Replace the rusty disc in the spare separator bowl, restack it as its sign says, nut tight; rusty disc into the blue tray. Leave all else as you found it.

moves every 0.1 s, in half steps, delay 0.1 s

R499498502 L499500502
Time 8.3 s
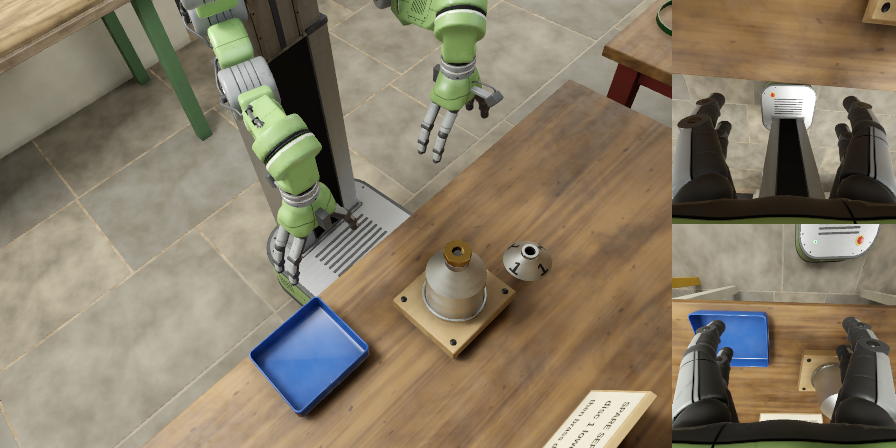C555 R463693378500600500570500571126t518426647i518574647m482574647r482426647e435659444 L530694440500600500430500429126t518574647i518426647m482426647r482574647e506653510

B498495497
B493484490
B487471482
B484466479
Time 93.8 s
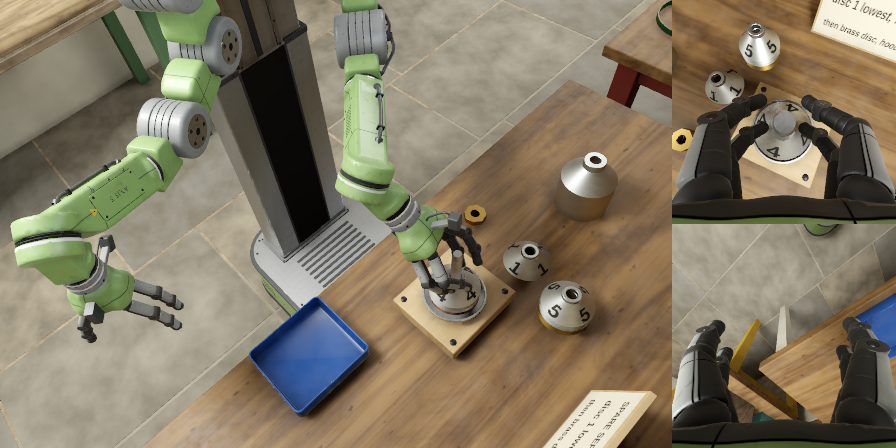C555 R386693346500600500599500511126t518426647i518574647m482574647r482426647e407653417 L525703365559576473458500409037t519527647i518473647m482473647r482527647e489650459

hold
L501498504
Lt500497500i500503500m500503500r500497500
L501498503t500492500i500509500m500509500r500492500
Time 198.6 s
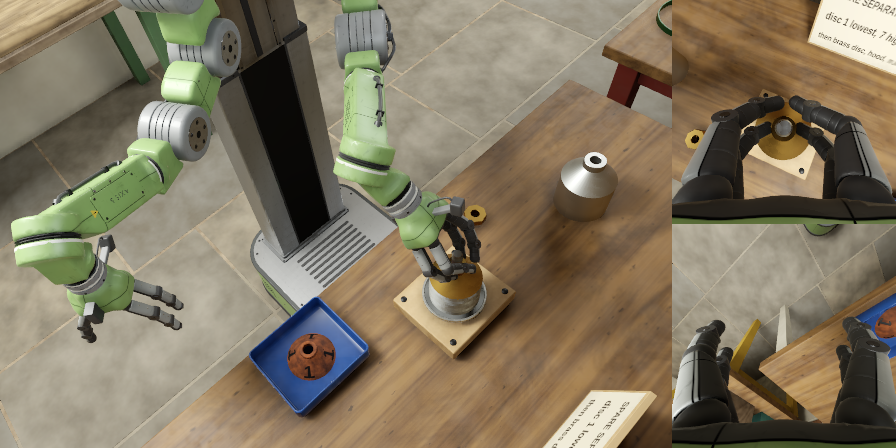C555 R386693346500600500599500511126t518426647i518574647m482574647r482426647e407654417 L525693365558577473457500410004t519513643i518492642m482480646r482521646e489650459

Lt500533505i500461507m500474503r500526503
L499492502t500541503i500449504m500459501r500541501
L499474502t500532499i500459500m500462499r500537499
L499452504t500522498r500522497
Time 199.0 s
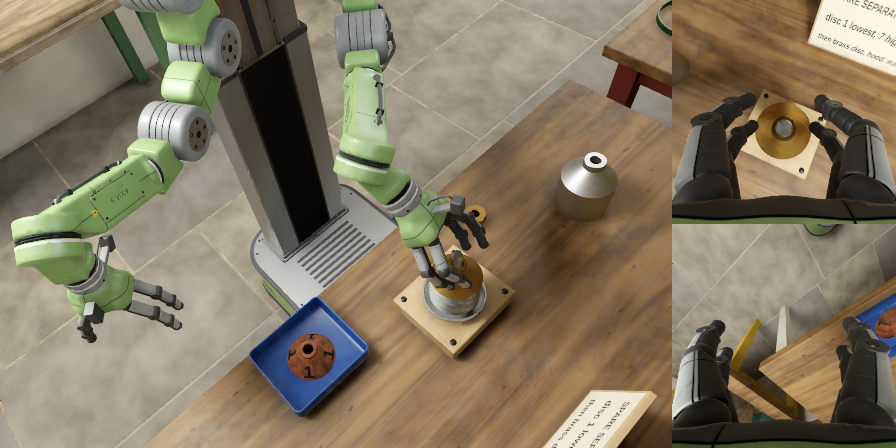C555 R386693346500600500599500511126t518426647i518574647m482574647r482426647e407654417 L525691365558577473457500409090t519553648i518446649m482446649r482554648e489649459

L502434505501494503500i500491498r500509498
L509432510502486505500
L523444519504476508500
L538464530504468512500t500499500
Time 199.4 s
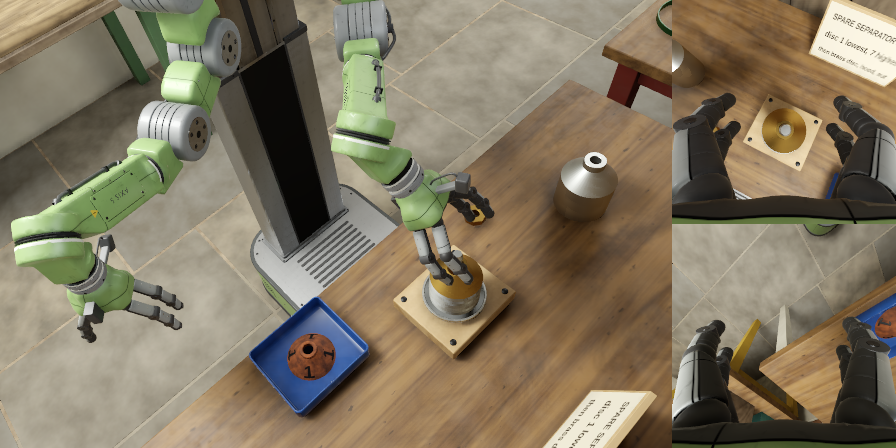C555 R386693346500600500599500511126t518426647i518574647m482574647r482426647e407654417 L528678367558579479467500406110t519564647i518438647m482437646r482563647e490642456

L548484540504464514500t500499500
L551498543504464514500
L552504545504464514500
L551508543502464513500
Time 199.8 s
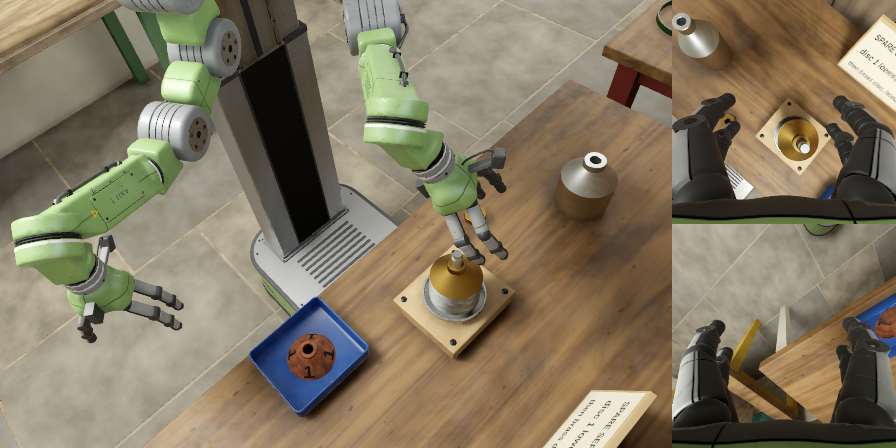C555 R386693346500600500599500511126t518426647i518574647m482574647r482426647e407654417 L538677375552585496492500400109t519563647i518438647m482437646r482563647e496637454

L551510543500464513500
L550512545499464515500
Re499502497 L549512542499466515500e536484500
L549514542497466514500e538488500
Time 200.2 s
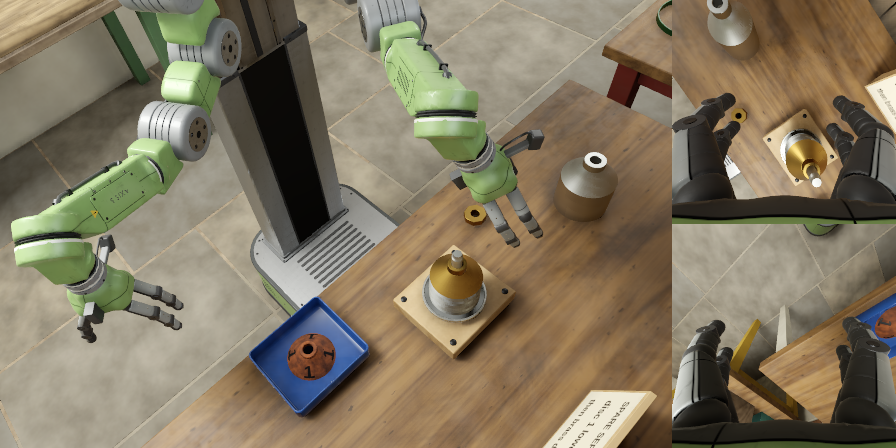C555 R386693346500600500599500511126t518426647i518574647m482574647r482426647e407654417 L548680384543590508518500402109t519563647i518438647m482437646r482563647e503635454

L549514542495464513500e537496502
L549516542495464513500e539500503
L549514542495466513500e539500505
L549514542494466513500e540502507
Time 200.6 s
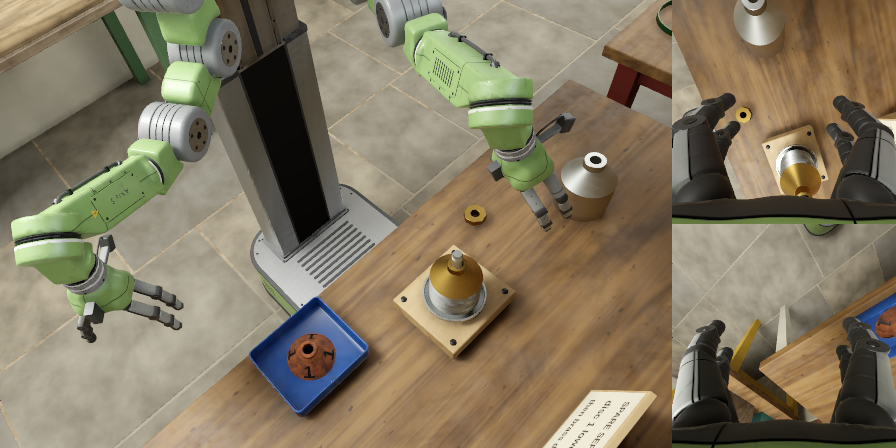C555 R386693346500600500599500511126t518426647i518574647m482574647r482426647e407654417 L559683393530594515543500410109t519563647i518438647m482437646r482563647e512635455

L549514542492464512500e538502511
L549514542492464510500
L549514542492466510500
L549514542492466512500
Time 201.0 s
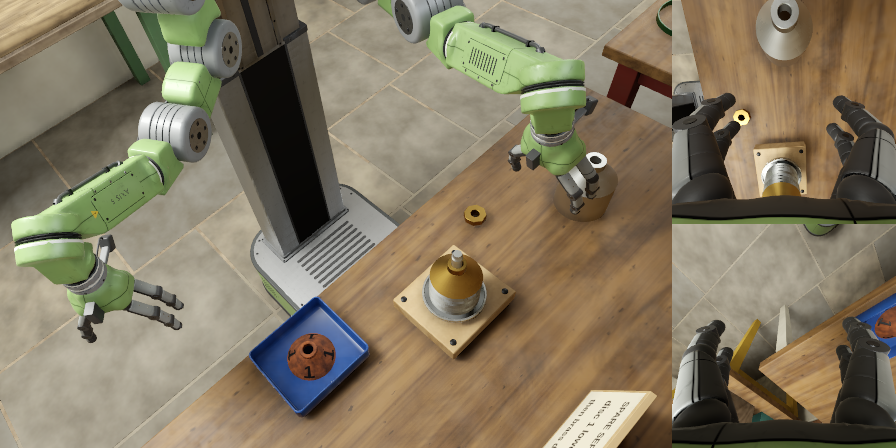C555 R386693346500600500599500511126t518426647i518574647m482574647r482426647e407654417 L569687401518597516565500424109t519563647i518438647m482437646r482563647e520636458

L549514542490466509500
L550514540489466509500
L547514542489464509500
L547512542487464506500
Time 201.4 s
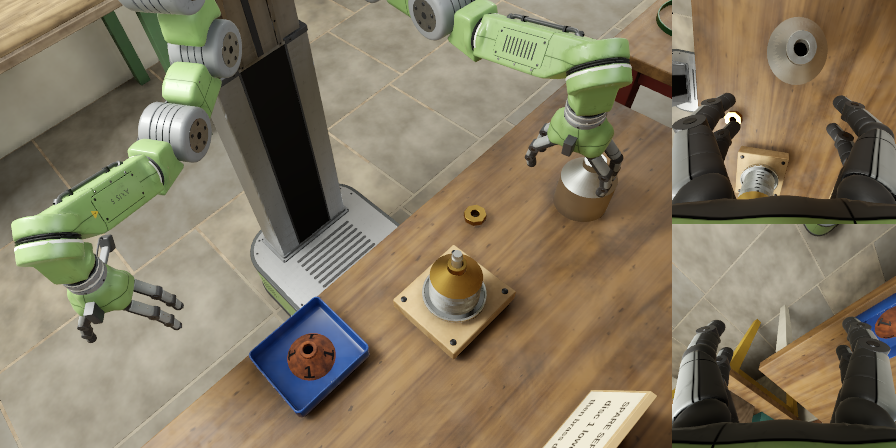C555 R386693346500600500599500511126t518426647i518574647m482574647r482426647e406654416 L579690409507599511583500444109t519563647i518438647m482437646r482563647e527638463

L548512540487466506500
L548514540487466506500
L548512538488466504500
L541512535488470504500
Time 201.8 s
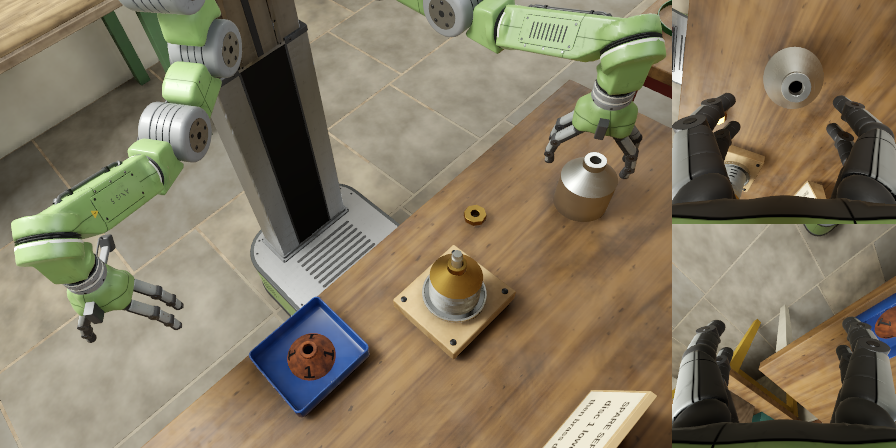C555 R386693346500600500599500511126t518426647i518574647m482574647r482426647e406654416 L589693417501600503594500467109t519563647i518438647m482437646r482563647e534642469

L524506523493482502500
L507502511
hold
hold
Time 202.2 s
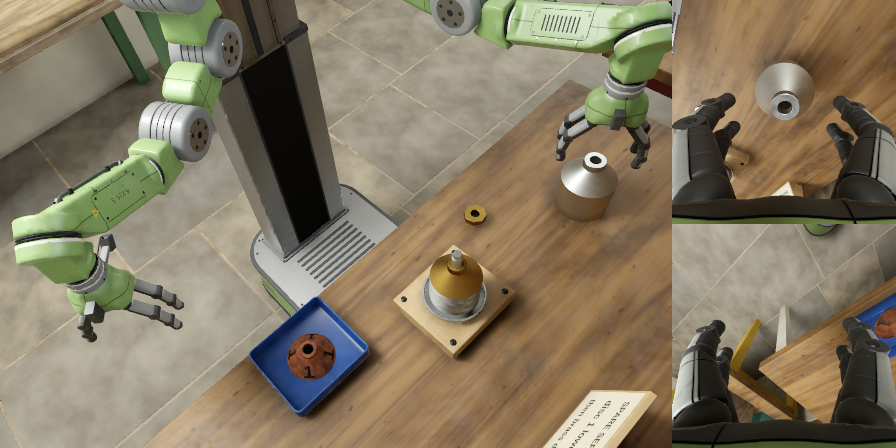C555 R386693346500600500599500511126t518426647i518574647m482574647r482426647e406654416 L592694420500600500597500475109t519563647i518438647m482437646r482563647e535643471

hold
hold
L501522503
L501546503
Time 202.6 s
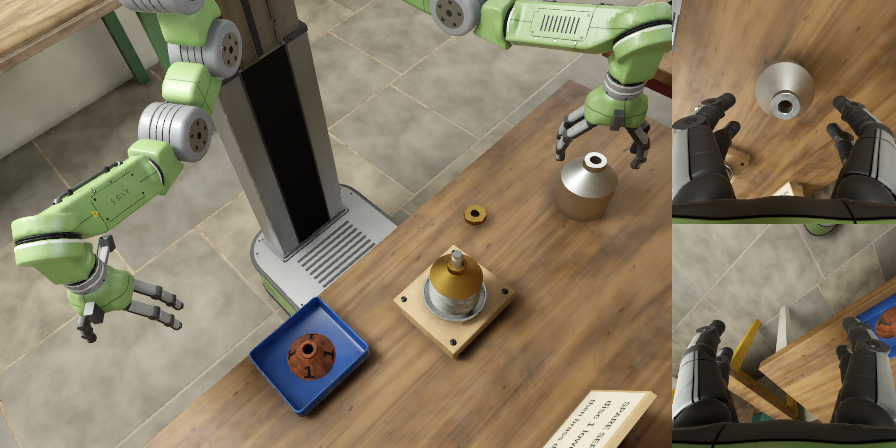C555 R386693346500600500599500511126t518426647i518574647m482574647r482426647e406654416 L592696420500600501597500475109t519563647i518438647m482437646r482563647e535644471

L501568503497500501500
L501576503
L501568504
L501546504
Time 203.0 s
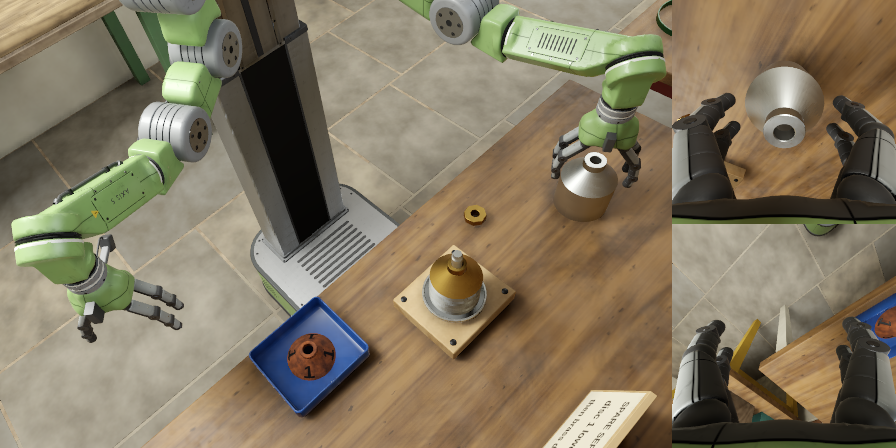C555 R386693346500600500599500511126t518426647i518574647m482574647r482426647e406654416 L593711420499600500597501474109t519563647i518438647m482437646r482563647e535649471

L499522502
hold
hold
L499500504
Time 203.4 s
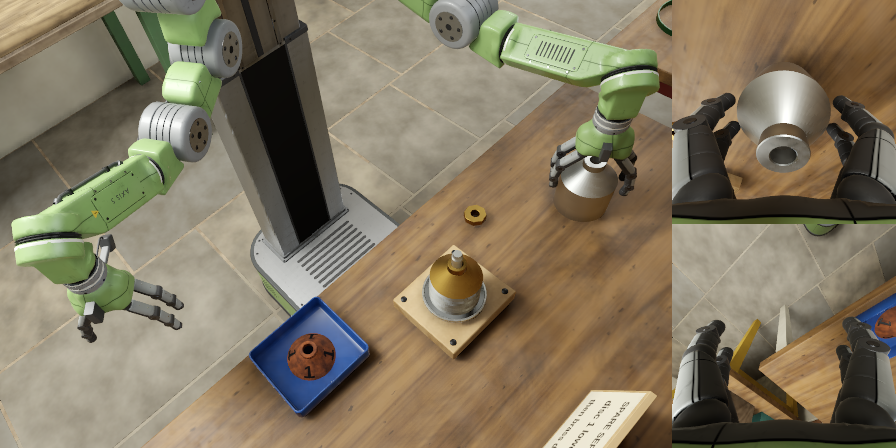C555 R386693346500600500599500511126t518426647i518574647m482574647r482426647e406654416 L593714420500600500597500474109t519563647i518438647m482437646r482563647e535650472

Lt500497500i500502500m500503500r500497500
Lt500495500i500505500m500506500r500495500
L499502504r500495500
L499502504501500498500t500497500i500505500m500506500r500495500
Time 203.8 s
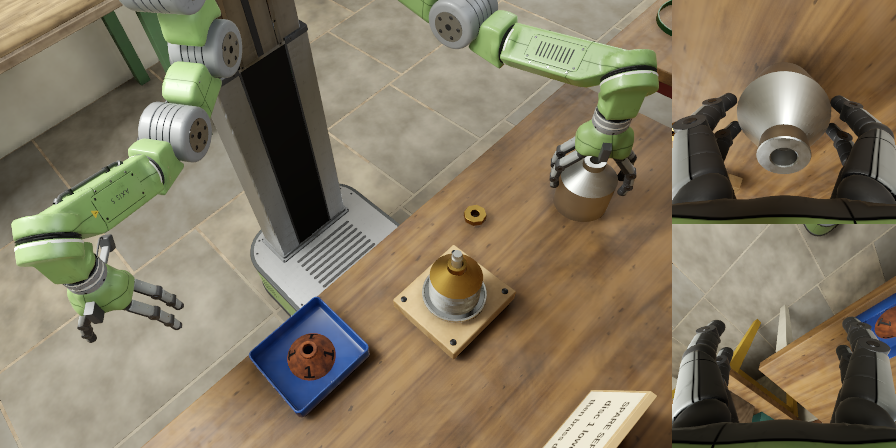C555 R386693346500600500599500511126t518426647i518574647m482574647r482426647e406654416 L593714420500600500597500474101t519558647i518441647m482442646r482559646e535651472

Lt500498500i500505500m500506500r500495500
Lt500498500i500505500m500506500r500495500
Lt500498500i500505500m500501500r500499500
Lt500501500i500502500m500503500r500497500
Lt500491501i500515501m500517501r500483501
Lt500480500i500530498m500532498r500468498
Lt500473499i500540495m500541495r500458495
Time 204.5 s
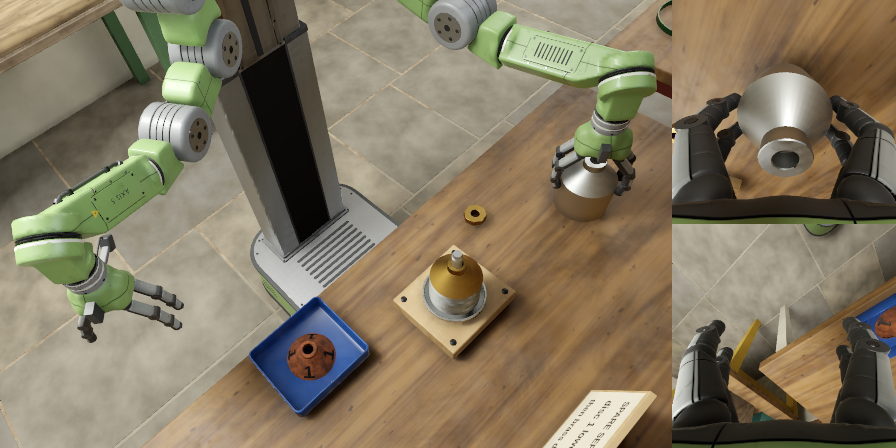C555 R386693346500600500599500511126t518426647i518574647m482574647r482426647e406654416 L593715420500600500597500474091t519555647i518448647m482448646r482555646e535651472

hold
Li500538495
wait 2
L499496502
L499492502
L499478502
L497462501
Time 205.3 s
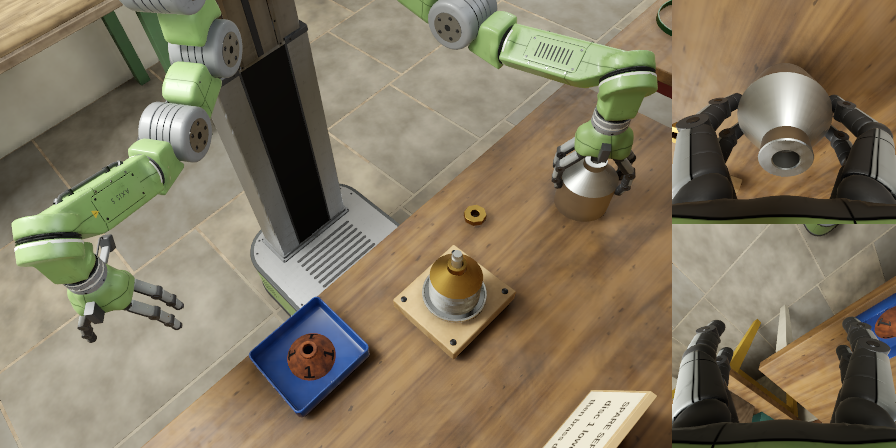C555 R386693346500600500599500511126t518426647i518574647m482574647r482426647e406654416 L593713420500600500597500475091t519555647i518448647m482448646r482554646e535651472

L486438493500506500500
L469420481500514500500
L447420463500518500500
L429432448499518502500
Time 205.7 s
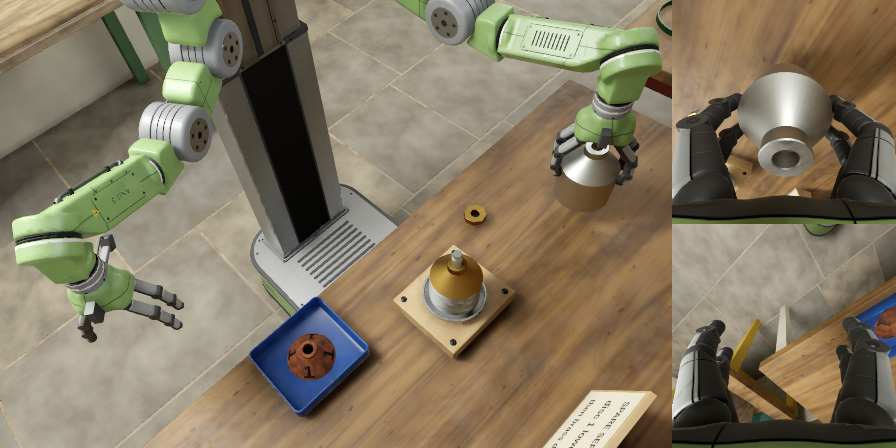C555 R386693346500600500599500511126t518426647i518574647m482574647r482426647e406654416 L587699415501600500594499467091t519555647i518448647m482448646r482554646e532647470

L419440440501520503500
L419440440502520501500
L419440440500520500500
L419442440500520500500
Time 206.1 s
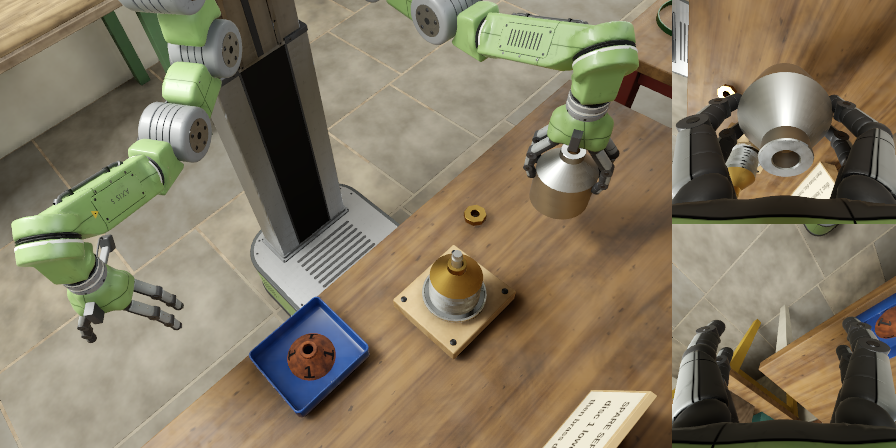C555 R386693346500600500599500511126t518426647i518574647m482574647r482426647e407654416 L570687402501600500589499454091t519555647i518448647m482448646r482554646e525641463

L420442443499520502500
L420440443499520502500
L420442443499520502500
L421444441500520500500
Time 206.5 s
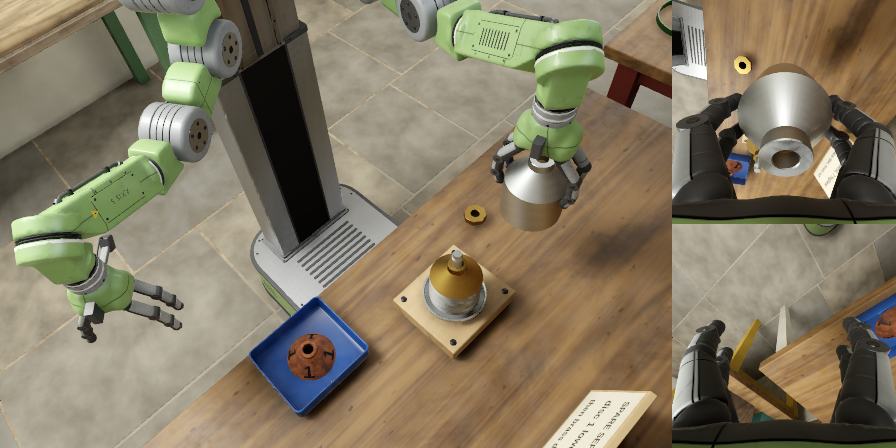C555 R386693346500600500599500511126t518426647i518574647m482574647r482426647e407654416 L552675389500600500581500441091t519555647i518448647m482448646r482554646e518632455

L417450440500520500500
L413460438499520502500
L413476438497518501500e465466454
L415488439498518499500
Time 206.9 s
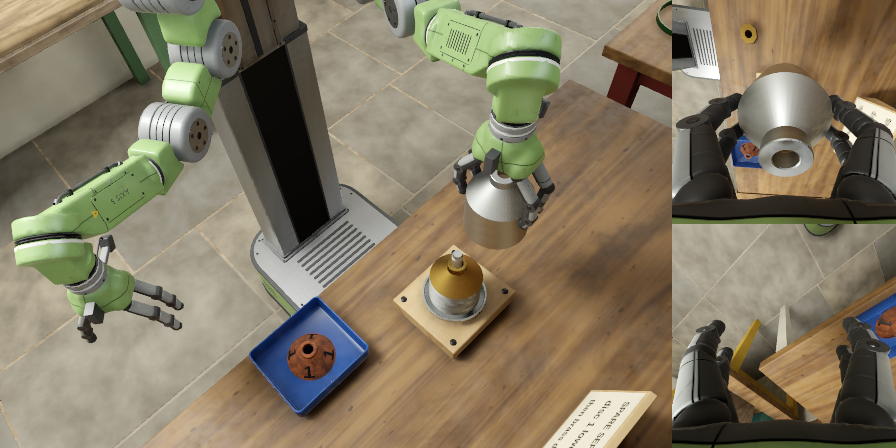C555 R386693346500600500599500511126t518426647i518574647m482574647r482426647e407654417 L534667375500600501571500430091t519555647i518448647m482448646r482554646e511624446

L429494448498516499500
L449496463497512501500
L474498483
hold
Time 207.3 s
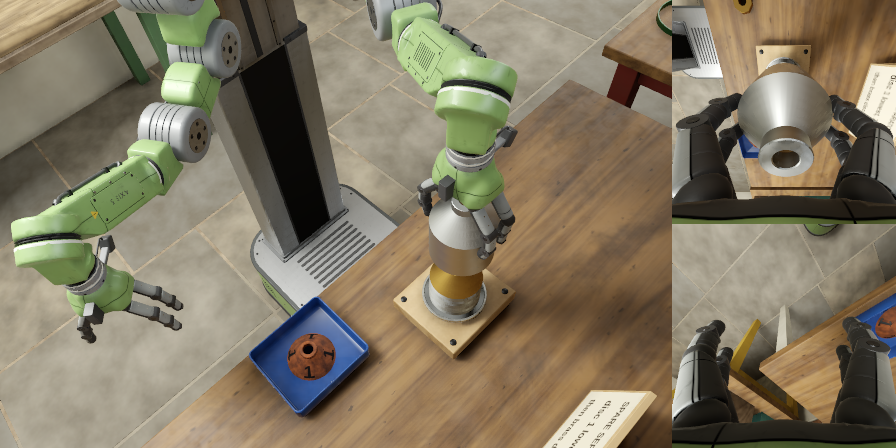C555 R386693346500600500599500511126t518426647i518574647m482574647r482426647e407654417 L522667366500600500565500424091t519555647i518448647m482448646r482554646e506620440

hold
L502496507
hold
hold
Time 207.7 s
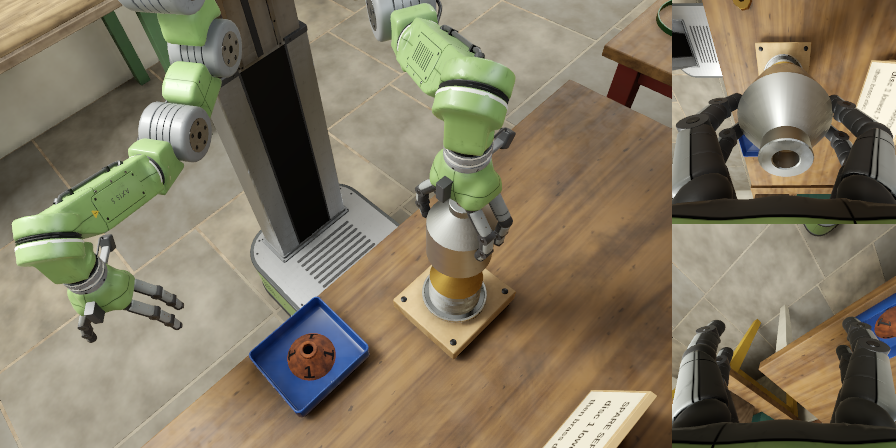C555 R386693346500600500599500511126t518426647i518574647m482574647r482426647e407654417 L523667366500600500565500424091t519555647i518448647m482448646r482554646e506621440

L499522504
L501548504
L500570506
L501576504500500500500
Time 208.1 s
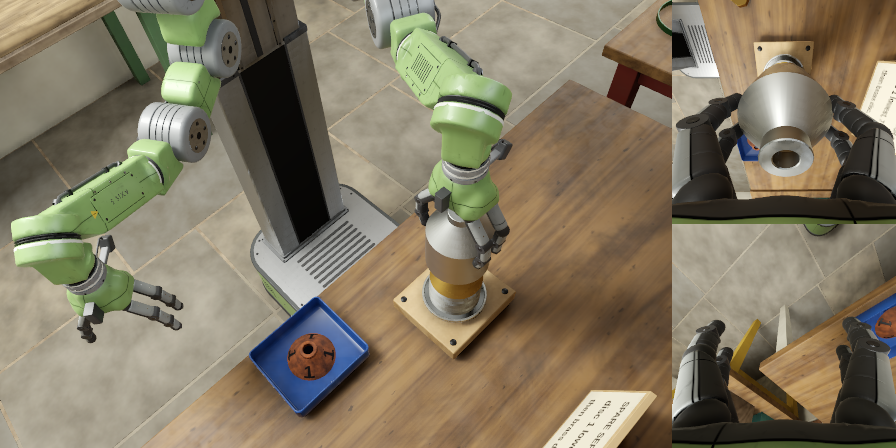C555 R386693346500600500599500511126t518426647i518574647m482574647r482426647e407654417 L523676366500600500565500424091t519555647i518448647m482448646r482554646e506627441

L500584506
L499580504
L499570504
L499558504
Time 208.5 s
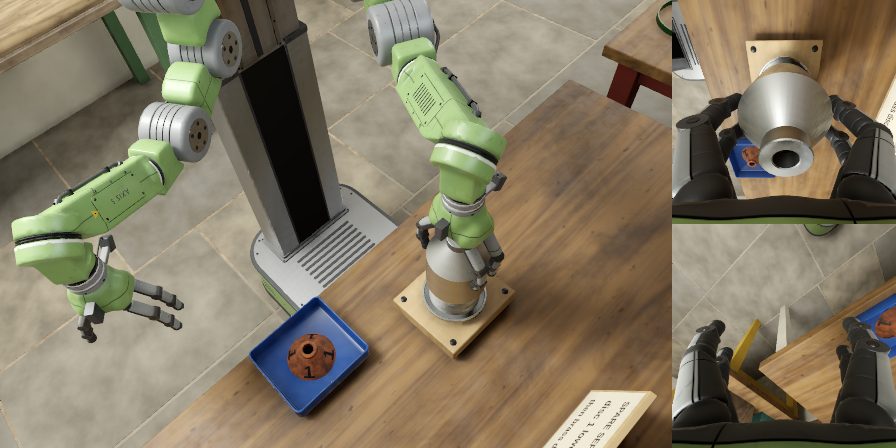C555 R386693346500600500599500511126t518426647i518574647m482574647r482426647e407654417 L522694366500600501565501424091t519555647i518448647m482448646r482554646e505635441

L501544504i501538495m501539495r501459495
L501536504
L501532503t499475499i501538495m501539495r501459495
L501528503i501538495m501539495r501459495
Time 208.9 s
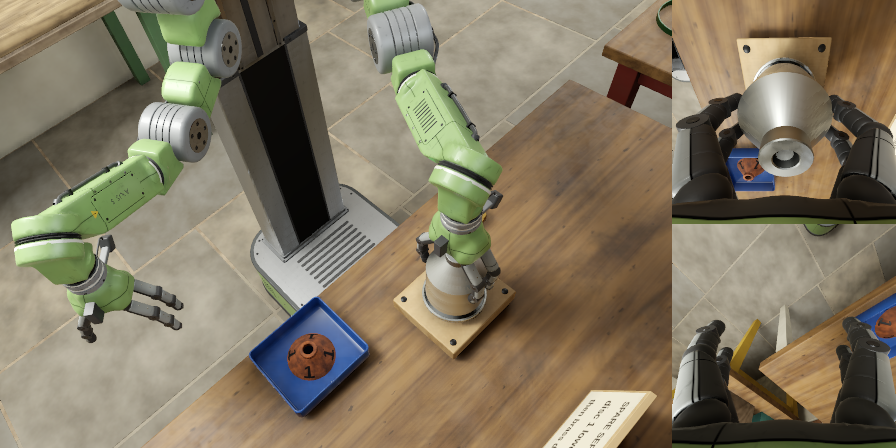C555 R386693346500600500599500511126t518426647i518574647m482574647r482426647e407654417 L523703366500600500565500424091t519554647i518448647m482448646r482554646e505638442

L501516504i501538495m501539495r501459495
Li501538495m501539495r501459495
Li501538495m501539495r501459495
Li501538495m501539495r501459495
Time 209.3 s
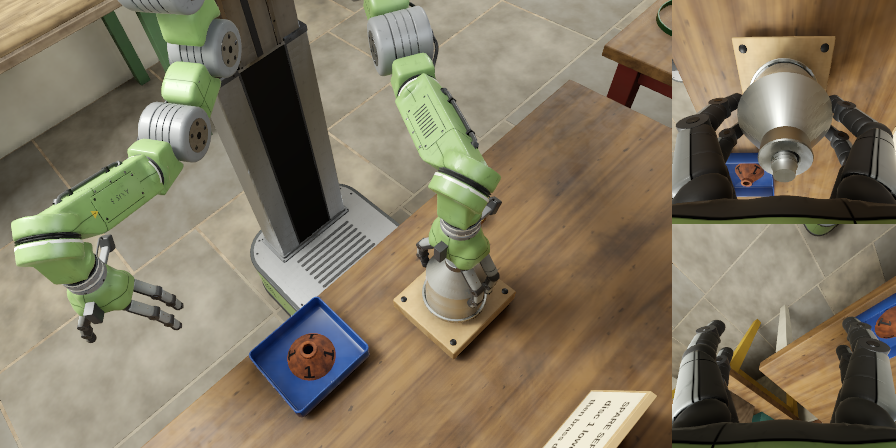C555 R386693346500600500599500511126t518426647i518574647m482574647r482426647e407654417 L523705366500600500565500424091t519555647i518448647m482447646r482554646e505639442

Lt499481500i501529498m501530498r501469498
Lt500494501i500510501m500510501r500489501
L499496502t500501500i500499500m500499500r500501500
Lt500501500i500499500m500499500r500501500
L501492504t500502500i500499500m500499500r500502500
L501478504t500502500i500499500m500499500r500502500
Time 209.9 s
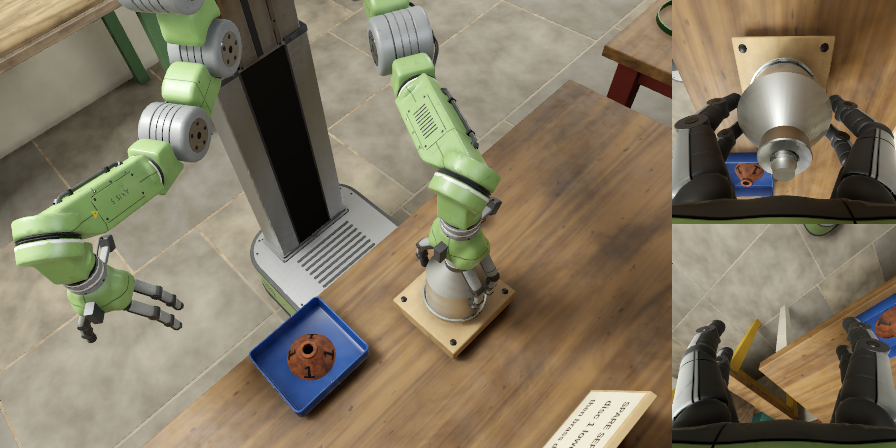C555 R386693346500600500599500511126t518426647i518574647m482574647r482426647e407654417 L523705366500600500565500424096t519557647i518445647m482445647r482557646e505639442

L501458504t500505500i500495500m500495500r500505500
L499434504i500493500m500493500r500505500
L499420504t499503500m500495500r500503500
L499422504i500498500
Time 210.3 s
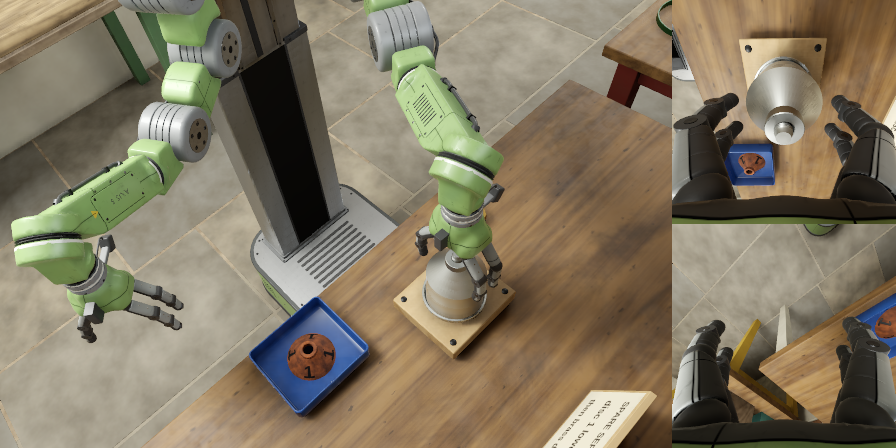C555 R386693346500600500599500511126t518426647i518574647m482574647r482426647e407654417 L523692366500600500565500424106t519561647i518439647m482439647r482561647e505636442

L501436504
L501462504
Lt500499500
hold
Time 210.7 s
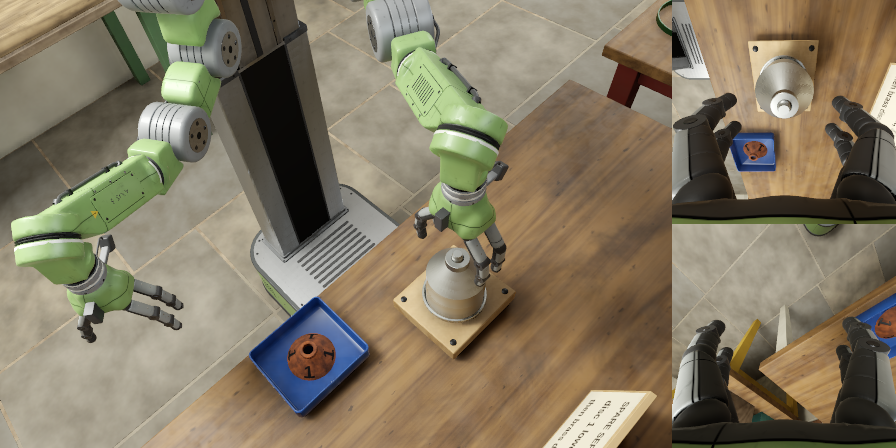C555 R386693346500600500599500511126t518426647i518574647m482574647r482426647e407654417 L523684366500600500565500424106t518561647i518439647m482439647r482561647e505632441

hold
L505482521500490500500t500494500i500505500m500505500r500494500
L513468543500478500500t500489500i500510500m500511500r500488500
L522476565500470500500t500489500i500511500m500512500r500488500
L526496579500466500500t500493500i500511500m500512500r500488500
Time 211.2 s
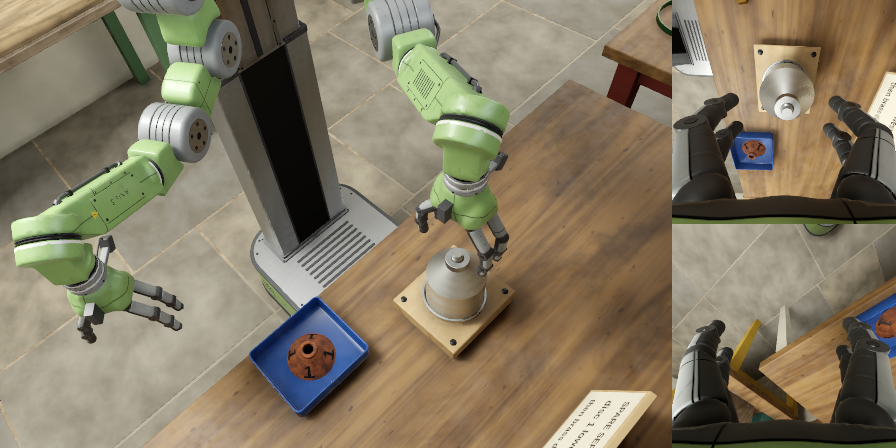C555 R386693346500600500599500511126t518426647i518574647m482574647r482426647e407654417 L524680371500600500572500431092t518553647i518445647m482445647r482554646e506635447

L528520584502464501500t500496500i500511500m500512500r500488500
L526540579502464501500t500496500i500511500m500512500r500488500
L523556567503462499500t500495500i500511500m500510500r500495500
L520566560503462499500t500493500i500505500m500505500r500495500
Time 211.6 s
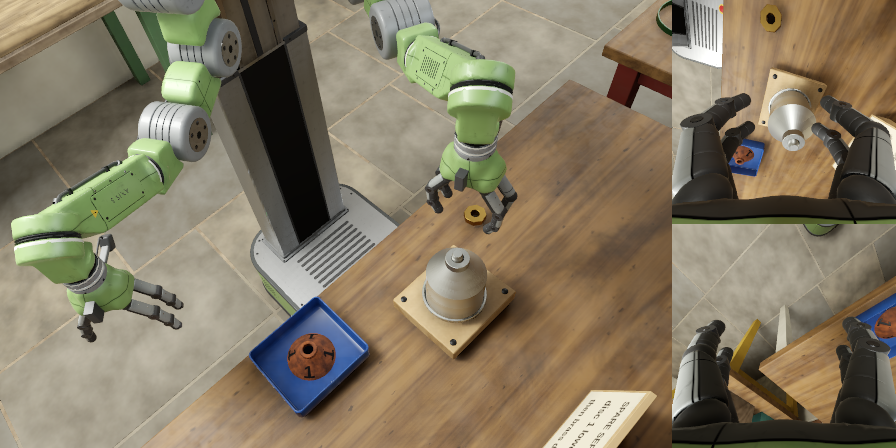C555 R386693346500600500599500511126t518426647i518574647m482574647r482426647e407654416 L530685387500600499588500452073t518547647i518458647m482459647r482540646e507646460

L517570555502464501500t500492500i500504500m500503500r500497500
L517572555502464501500t500501500m500502500r500498500
L519570555500462500500t500495499i500512498m500512498r500488498
L517570555500464500500t500498500i500501500m500501500r500499500
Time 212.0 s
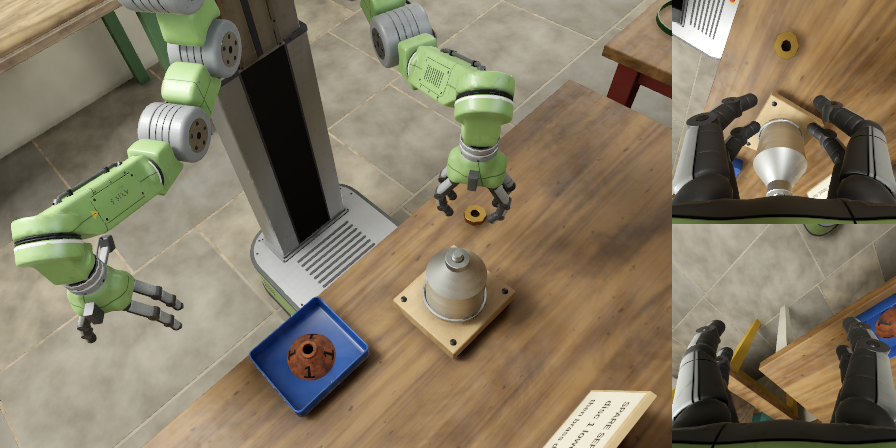C555 R386693346500600500599500511126t518426647i518574647m482574647r482426647e407654416 L534701399500600500598500478062t518542647i518463647m482464647r482537646e506659470

L517572555500464500500t500495500i500499500
L518570553500464500500t500497500
L516562546500468500500t500498500
L512550538500474500500
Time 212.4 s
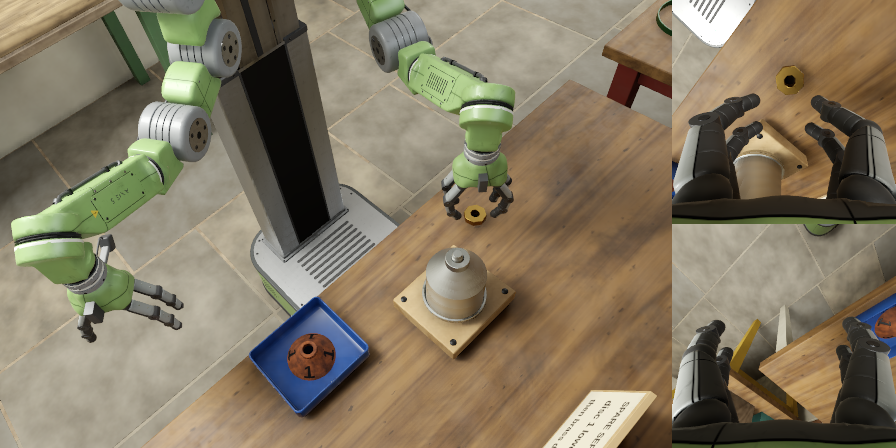C555 R386693346500600500599500511126t518426647i518574647m482574647r482426647e407654416 L538716410500600500600500505056t518536647i518465647m482465647r482535646e505668479

L507528523500486500500
hold
hold
hold
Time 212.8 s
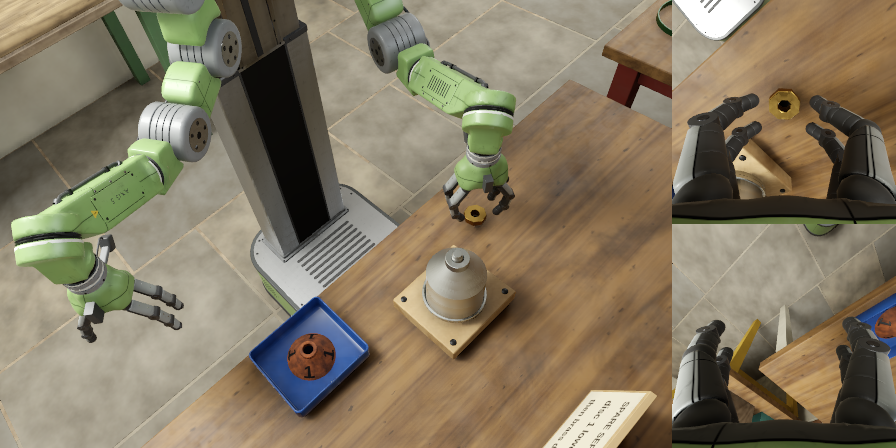C555 R386693346500600500599500511126t518426647i518574647m482574647r482426647e407654416 L539721413500600500599500514056t518536647i518464647m482465647r482536646e505670481

L501510503500502500500t500495500i500505500m500505500r500495500
L501520504498504499500
L501528504498506499500t500495500i500505500m500505500r500495500
L499530504500508500500t500495500i500505500m500505500r500495500
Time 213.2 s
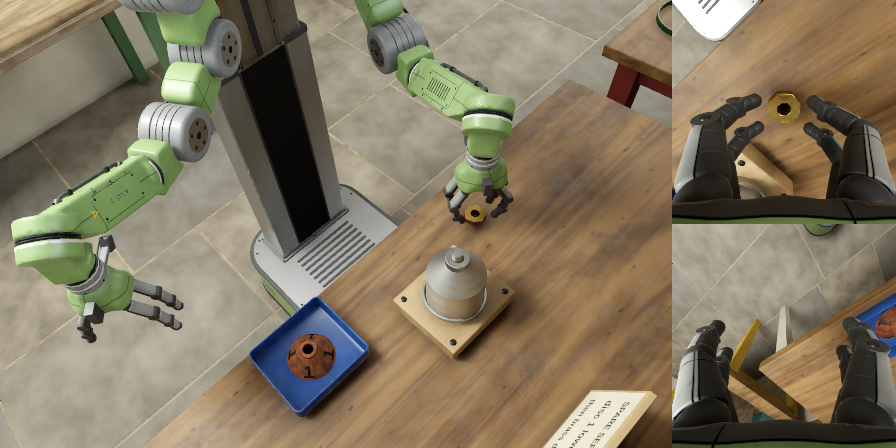C555 R386693346500600500599500511126t518426647i518574647m482574647r482426647e407654416 L539725413500600500599500511047t518531647i518468647m482469647r482532647e504671482

L499524504500508500500t500495500i500505500m500505500r500495500
L499516504500506500500t500495500i500505500m500505500r500495500
Lt500495500i500505500m500505500r500495500
Lt500495500i500505500m500505500r500495500
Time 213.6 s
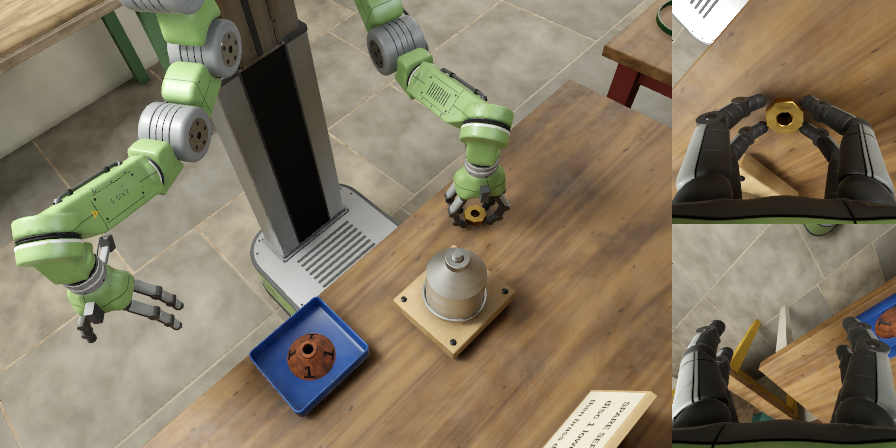C555 R386693346500600500599500511126t518426647i518574647m482574647r482426647e407654416 L539729414500600501600500507035t518525647i518474647m482474647r482526647e504672482

Lt500495500i500505500m500505500r500495500
Lt500495500i500505500m500505500r500495500
Lt500495500i500505500m500505500r500495500
Lt500501500i500505500m500501500r500499500
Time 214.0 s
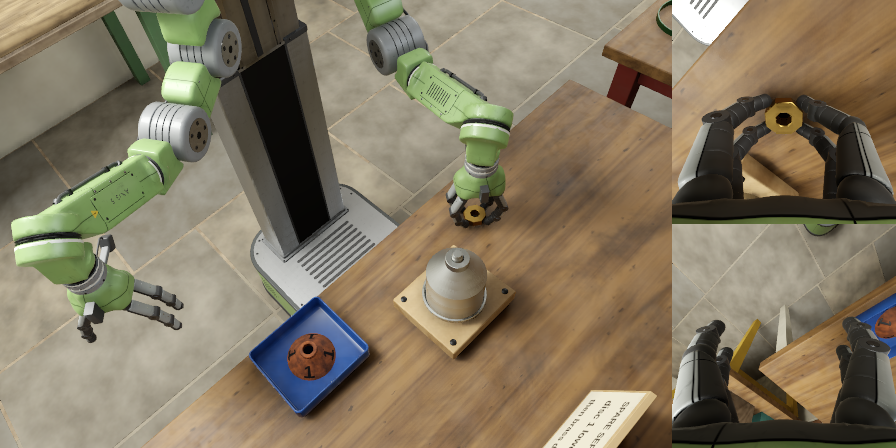C555 R386693346500600500599500511126t518426647i518574647m482574647r482426647e407654416 L539729414500600500600500507026t518521647i518479647m482478647r482522647e504672482

Lt500495498i500506498m500507498r500494498
Lt500486495i500518493m500520493r500481493
L501500503t500477490i500528486m500530486r500470486
Lt500477490i500530485m500532484r500468484
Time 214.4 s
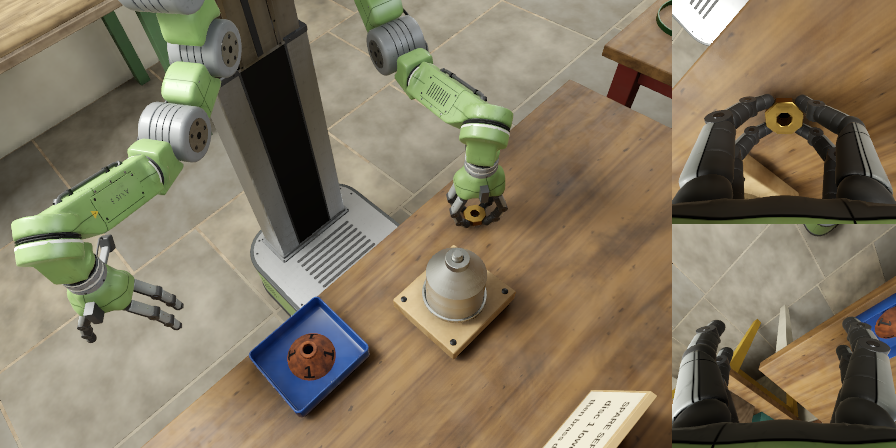C555 R386693346500600500599500511126t518426647i518574647m482574647r482426647e407654416 L539729414500600501600500507020t519518646i518482646m482481646r482519646e504672482

Li500530485r500469485
Lt499480491
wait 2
L499496502
L499492502
L499480502
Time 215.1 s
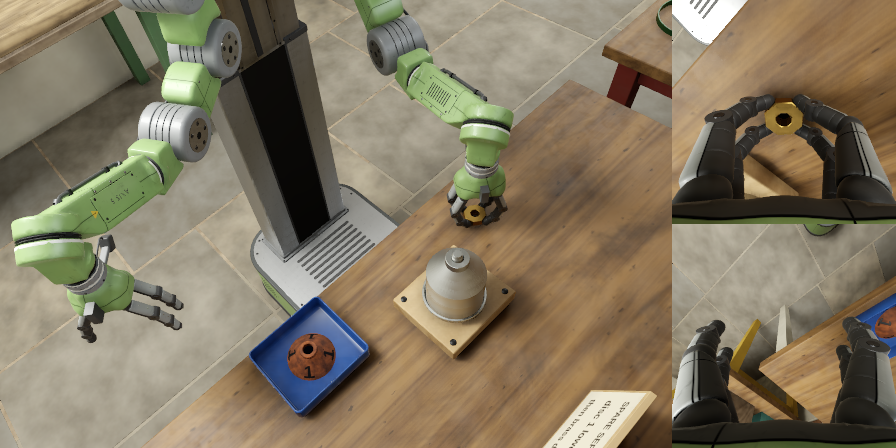C555 R386693346500600500599500511126t518426647i518574647m482574647r482426647e407654416 L539729414500600500600500507019t519517646i518482646m482481646r482519646e504672482

L499466502500498500500
L499450496500484500500
L496438488500472500500
L491436476500464500500
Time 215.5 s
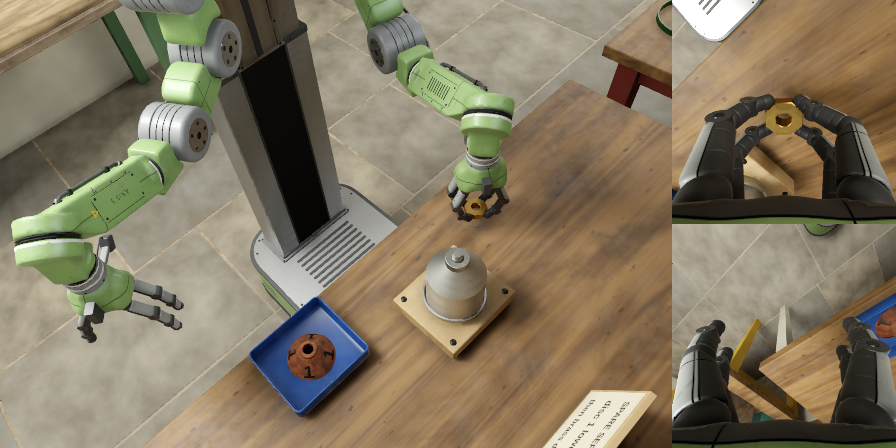C555 R386693346500600500599500511126t518426647i518574647m482574647r482426647e407654416 L538719412500600500598500518019t519517646i518482646m482481646r482519646e505670480

L488442468500462500500
L487444464500462500500
L487446459500464500500
L485448459500464500500
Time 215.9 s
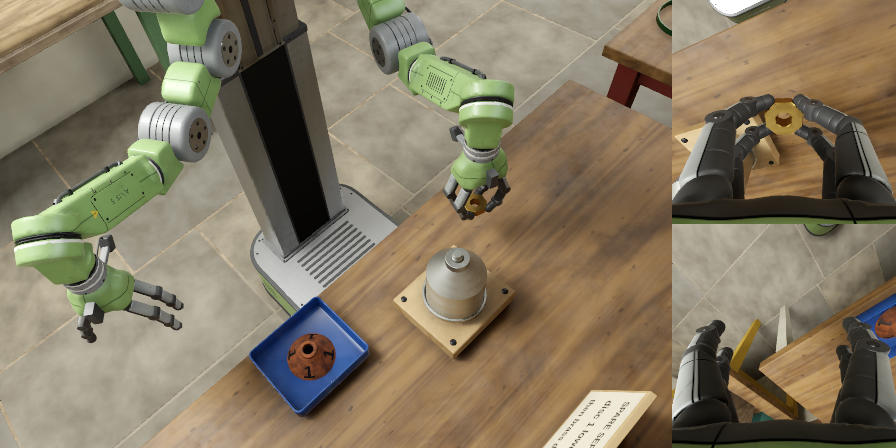C555 R386693346500600500599500511126t518426647i518574647m482574647r482426647e407654416 L536707404500600500590500544019t519517646i518482646m482481646r482519646e506664473

L487448459500464500500
L486446461500464500500
L486446461499462502500
L485446459499462502500
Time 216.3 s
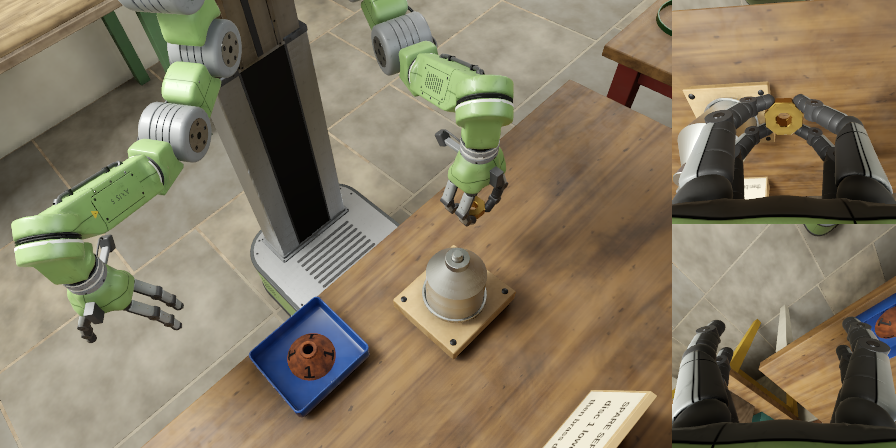C555 R386693346500600500599500511126t518426647i518574647m482574647r482426647e407654416 L532696395500600501574500567019t519517646i518482646m482481646r482519646e507657464

L485448459498464499500
L485448459498464499500
L483450458500464500500
L484454454500464500500
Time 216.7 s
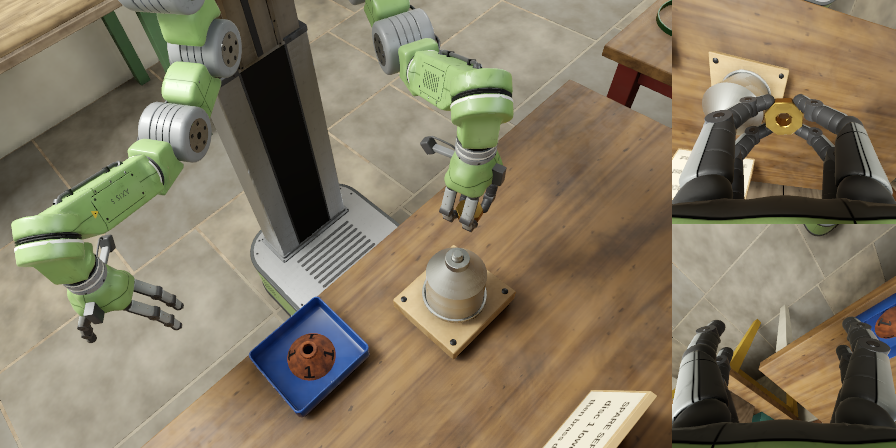C555 R386693346500600500599500511126t518426647i518574647m482574647r482426647e407654417 L529686385500600501553499585019t519517646i518482646m482481646r482519646e507649454

L482462449498464499500
L479472444497462501500
L480482442497464501500i501530485m501531485r501470485
L480490447498468499500i501530485m501531485r501470485
